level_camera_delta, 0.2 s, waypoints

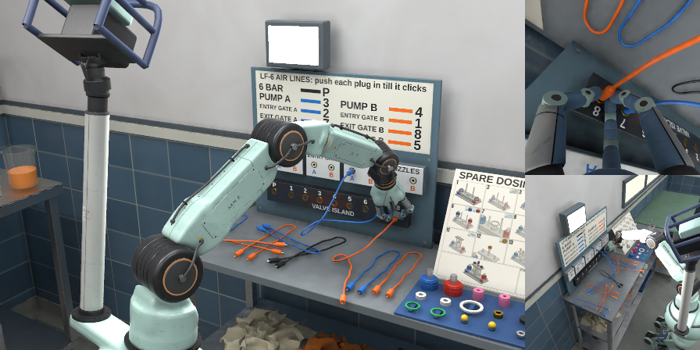R 353 711 1690, 24 85 48, -90 0 44, 8, tips 0 -25 143, 5 1 146, -6 0 146. Base. Camera 1677, -1 32 95, 100 3 0

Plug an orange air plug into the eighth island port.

R501501501500500500513t500481499i501501500m499504500 B500500500
